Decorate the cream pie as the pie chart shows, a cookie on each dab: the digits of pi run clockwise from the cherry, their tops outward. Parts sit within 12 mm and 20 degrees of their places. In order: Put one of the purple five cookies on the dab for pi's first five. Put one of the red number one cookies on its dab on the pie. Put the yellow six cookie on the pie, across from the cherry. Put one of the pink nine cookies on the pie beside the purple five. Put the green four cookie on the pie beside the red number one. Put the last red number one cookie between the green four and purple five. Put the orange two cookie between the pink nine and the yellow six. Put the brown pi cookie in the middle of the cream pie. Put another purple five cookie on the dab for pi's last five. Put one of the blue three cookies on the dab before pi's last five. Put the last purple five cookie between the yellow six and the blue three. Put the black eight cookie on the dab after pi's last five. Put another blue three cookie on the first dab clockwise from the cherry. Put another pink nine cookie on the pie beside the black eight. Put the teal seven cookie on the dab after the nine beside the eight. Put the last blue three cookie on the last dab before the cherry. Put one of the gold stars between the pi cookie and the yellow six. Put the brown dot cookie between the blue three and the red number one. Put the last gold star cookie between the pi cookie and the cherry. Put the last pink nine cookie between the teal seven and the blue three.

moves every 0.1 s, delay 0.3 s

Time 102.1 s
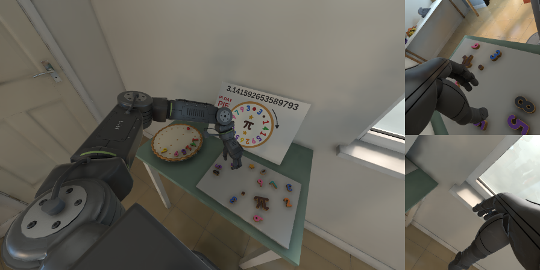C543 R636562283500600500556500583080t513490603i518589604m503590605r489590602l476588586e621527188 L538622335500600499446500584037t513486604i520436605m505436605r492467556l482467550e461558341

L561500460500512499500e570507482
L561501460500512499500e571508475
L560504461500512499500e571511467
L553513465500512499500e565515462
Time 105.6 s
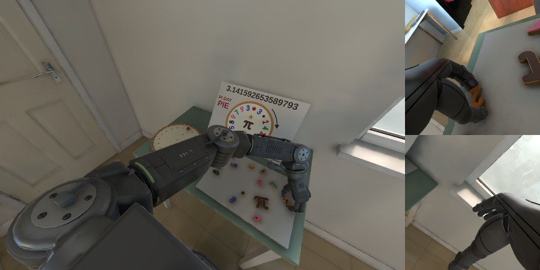C543 R635562283500600500556500583080t513490603i518589604m503590605r489590602l476588586e620527188 L586638306500600500479500598034t513484604i519437605m505437605r492467556l482467550e514572318

Lt500499500i500499500m500501500
Lt500495499i501500500m500501499r500500498l500500498
L497495500500499500500l501500498
L495486501500498500500t500494499i500502500m500503499r500500497
L486479506500491500500t500496500l501500498
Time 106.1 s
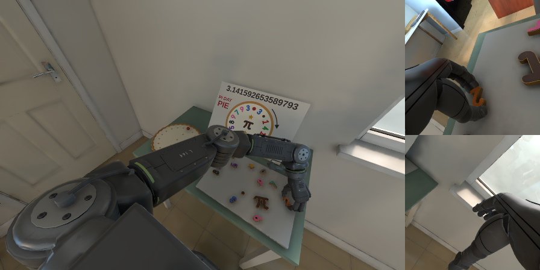C543 R635562283500600500556500583080t513490603i518589604m503590605r489590602l476588586e620527188 L586638306500600500479500598030t513482604i520439605m505439605r492467555l482467550e514572318

L471476513500480500500i499503500r500500498
L455479521500469500500m500502500r500500498l500500498
L443487526500463500500t501496499i499504499l500499499
L437493528499459500500t501495499i500505499m500502500r500499498l500499499
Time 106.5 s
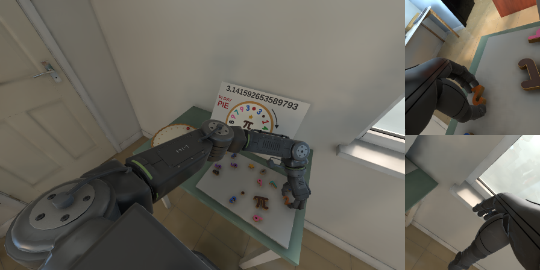C543 R635562283500600500556500583080t513490603i518589604m503590605r489590602l476588586e620527188 L583634307500600500473500596028t513480604i520439605m505441604r492467553l483467548e510570321

L434498528499458500500l500499499
L434499528499458499500
L435499528499458499500e422474508
Re500499502 L435498528499458500500e428474500
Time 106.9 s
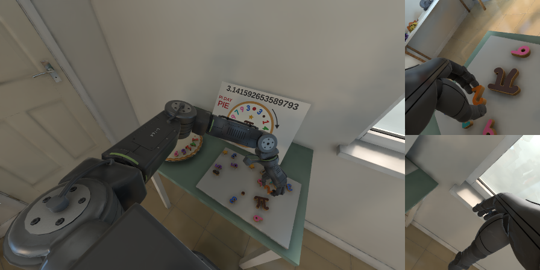C543 R636562283500600500556500583080t513490603i518589604m503590605r489590602l476588586e621527188 L562630317500600501429499571027t513480604i520440605m505442605r492466551l482466546e477562339

L435497527499458500500
L436495527499458500500
L436492527499458500500
L437489528499458500500
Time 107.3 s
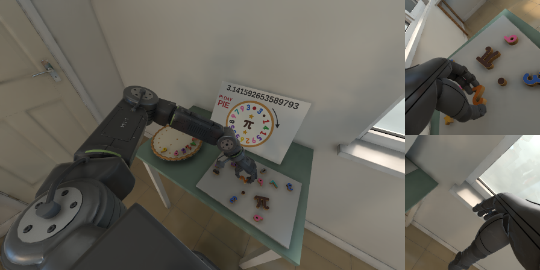C543 R636561283500600500556500583080t513490603i518589604m503590605r489590602l476588586e621527188 L542629326500600501406500533026t513480604i521440605m505443604r492466550l482466545e457555341

L437486529500457500500
L437486529500457501500
L436487530500457501500
L436490530500457501500t501495499i499504499m501499500r500499499
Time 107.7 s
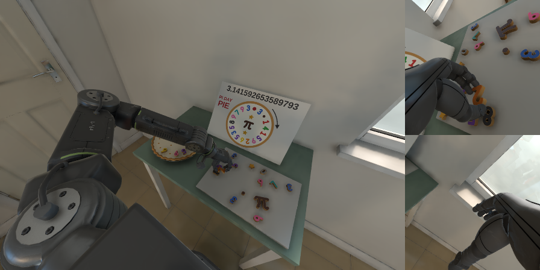C543 R636562283500600500556500583080t513490603i518589604m503590605r489590602l476588586e621527188 L518626337501600500402501478026t513480604i521440605m505443604r492466550l482466545e425554331

L435494530500457501500
L435497530500457501500
L435499530500457502500
L436500530500458502500
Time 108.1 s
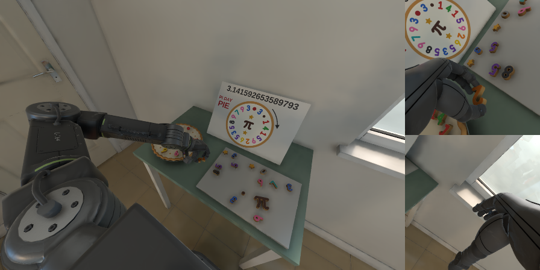C543 R636562283500600500556500583080t513490603i518589604m503590605r489590602l476588586e621527188 L496622347502600500426501433026t513480604i521440605m505442605r492465550l482466545e408555318

L439502528500460501500
L447505524500465501500
L460508519501473501500
L475509512501482502500
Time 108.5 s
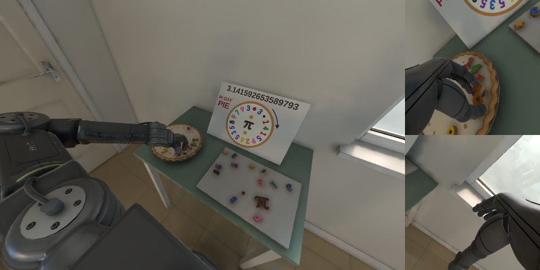C543 R636562283500600500556500583080t513490603i518589604m503590605r489590602l476588586e621527188 L477622356501600499462500408027t513480604i520440605m506442605r492465549l482466545e401554309

L487507506500490502500
L495503502500496501500t501496500
Lm500500501r500500501
L499499499
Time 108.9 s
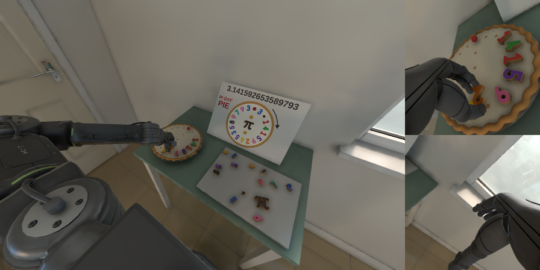C543 R636562283500600500556500583080t513490603i518589604m503590605r489590602l476588586e621527188 L464625362501600500492500400027t513480604i520440605m506442605r492465549l482466545e399554306

hold
L500500499500499500500
L500502499500495501500
L500504499500491501500
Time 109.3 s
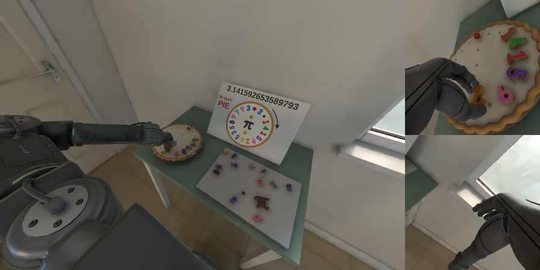C543 R636562283500600500556500583080t513490603i518589604m503590605r489590602l476588586e621527188 L464625362500600500493500400027t513480605i520440605m506441606r492465550l482466545e399554306

L500506498500488501500
L500507498500487500500
L499508498500489500500t502496499i499503500m500502499l500500501
L499509498500493500500
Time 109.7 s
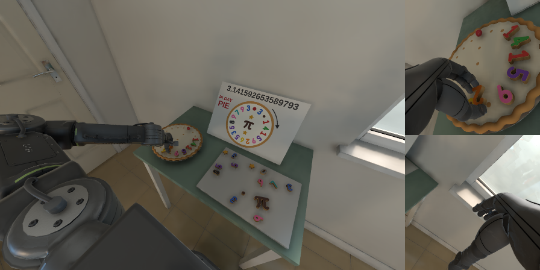C543 R636562283500600500556500583080t513490603i518589604m503590605r489590602l476588586e621527188 L464626362500600500500500400027t513480605i520440605m506441606r492465550l482466545e399554307

L499508498
L500506499
hold
hold
